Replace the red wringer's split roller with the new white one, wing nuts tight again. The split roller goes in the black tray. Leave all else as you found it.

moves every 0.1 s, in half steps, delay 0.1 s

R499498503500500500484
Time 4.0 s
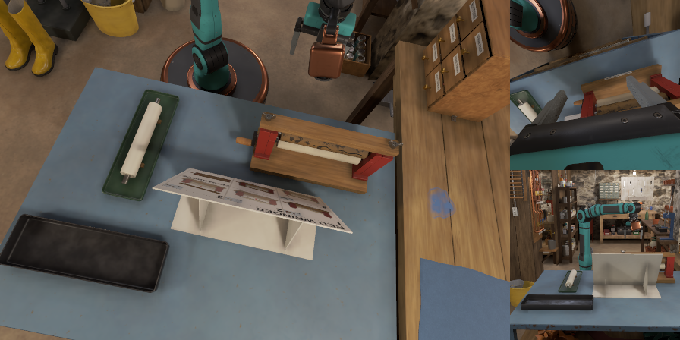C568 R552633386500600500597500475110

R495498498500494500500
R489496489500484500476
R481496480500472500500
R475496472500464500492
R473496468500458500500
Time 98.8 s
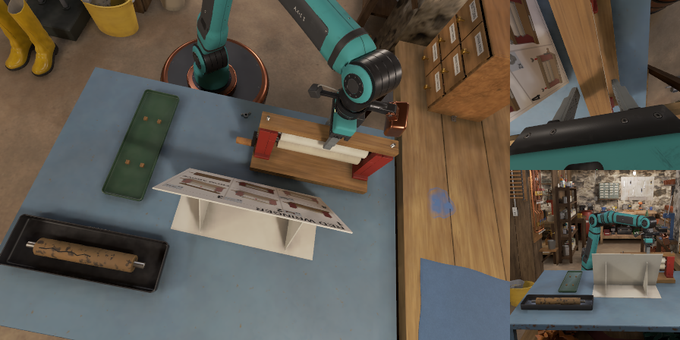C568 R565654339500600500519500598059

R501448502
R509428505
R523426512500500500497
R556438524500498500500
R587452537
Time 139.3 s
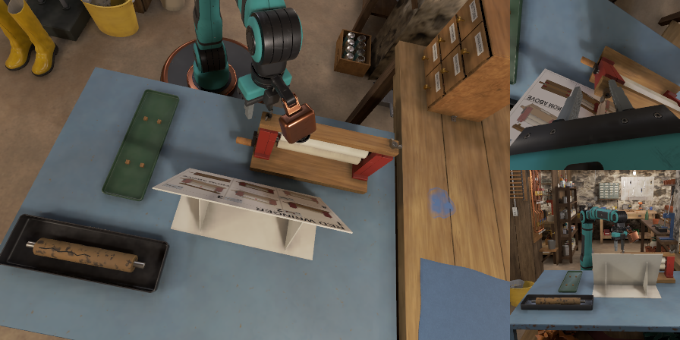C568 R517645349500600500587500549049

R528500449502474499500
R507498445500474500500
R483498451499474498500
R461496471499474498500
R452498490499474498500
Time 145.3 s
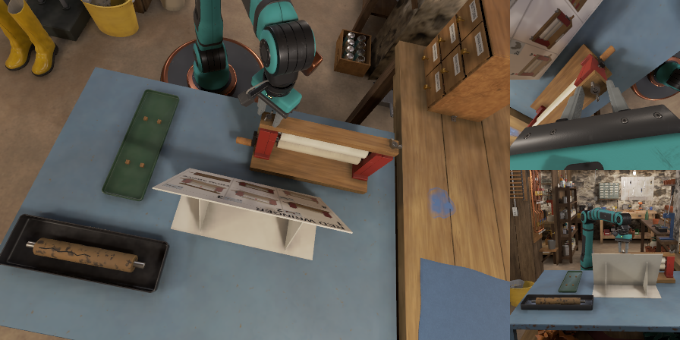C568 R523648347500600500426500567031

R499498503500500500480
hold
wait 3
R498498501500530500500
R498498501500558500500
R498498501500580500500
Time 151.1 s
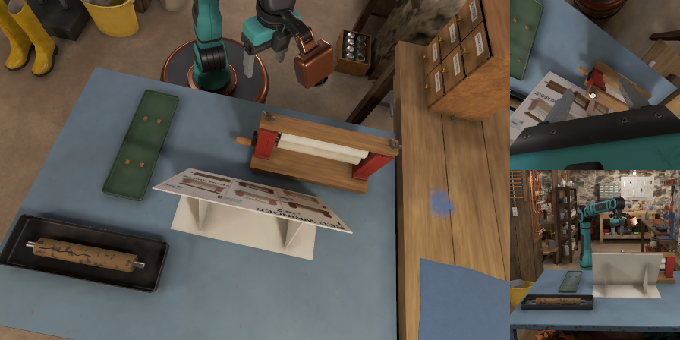C568 R517623366500600500582500557081

done
